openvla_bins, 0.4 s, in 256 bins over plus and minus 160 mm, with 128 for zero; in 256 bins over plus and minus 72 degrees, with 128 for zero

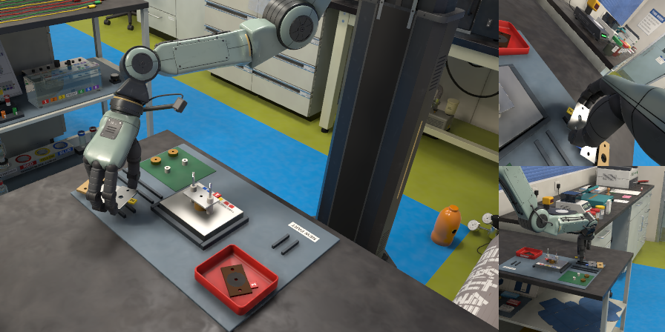R -262 58 942, -8 83 55, -36 49 -79, 63, tips 19 15 149, 31 97 150, 8 97 150, -13 50 70. Base. Camera 641, 8 -83 -56

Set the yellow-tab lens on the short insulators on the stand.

172 89 102 131 97 108 107 128 128 128 128 128 128 128 128 128 128 129 126 128 128 128
